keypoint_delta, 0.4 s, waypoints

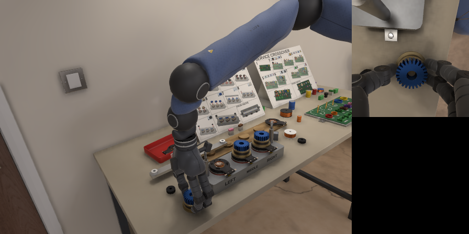R -7 494 528, 1 100 0, 52 -1 -85, 46, tips 0 -35 176, 15 34 178, -15 34 178. Base. Camera 1382, -4 40 92, 99 11 0

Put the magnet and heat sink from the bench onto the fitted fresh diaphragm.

R500494500509500485491500515t500540483i500467489m500467489 B500500500
